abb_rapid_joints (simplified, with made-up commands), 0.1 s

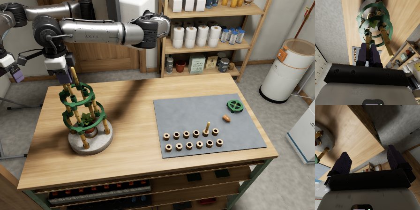R joints 100 35 -90 77 96 -97 42, 619 -234 281, 0 0 -100, 0 -100 0, 94. L joints 112 17 -94 56 106 -105 -19, 638 134 409, 0 0 -100, -86 -52 0, 11. Torso joints 357. Base. Camera 1030 642 882, -63 -26 -73, -40 92 2
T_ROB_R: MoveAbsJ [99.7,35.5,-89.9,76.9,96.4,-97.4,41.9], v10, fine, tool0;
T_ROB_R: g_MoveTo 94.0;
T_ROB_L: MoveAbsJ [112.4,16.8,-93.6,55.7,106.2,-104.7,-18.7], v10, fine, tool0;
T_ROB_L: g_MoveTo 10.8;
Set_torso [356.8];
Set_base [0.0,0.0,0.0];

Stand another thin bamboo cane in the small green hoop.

T_ROB_L: MoveAbsJ [111.7,17.6,-93.4,57.2,106.0,-103.6,-18.0], v60, fine, tool0;
T_ROB_L: g_MoveTo 0.0;
Set_base [-0.1,0.2,0.0];
